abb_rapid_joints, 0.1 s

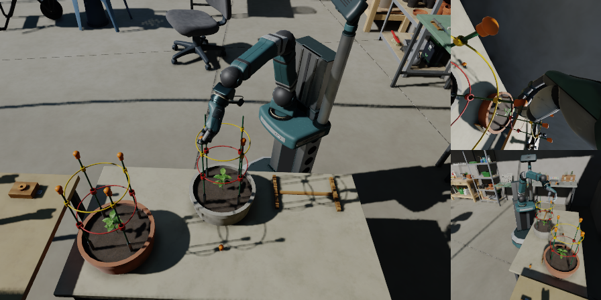R joints -22 12 82 39 -47, 630 220 1120, 45 -29 -84, 53 85 -1, 12, tips 15 33 124, 24 59 126, 6 60 125. Torso joints 485. Base. Camera 994 978 1911, -37 -60 -71, -86 51 2
MoveAbsJ [-22.4,12.0,82.1,38.8,-47.1], vmax, fine, tool0;
g_MoveTo 11.9;
Set_thumb [14.9,32.9,124.0];
Set_index [24.5,59.2,125.7];
Set_middle [6.2,60.4,124.9];
Set_torso [485.2];
Set_base [0.0,0.0,0.0];

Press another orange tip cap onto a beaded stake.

MoveAbsJ [-22.3,12.2,81.2,39.7,-47.2], vmax, fine, tool0;
g_MoveTo 0.0;
Set_thumb [17.6,50.5,118.1];
Set_index [22.2,48.7,122.2];
Set_middle [6.4,54.4,122.8];
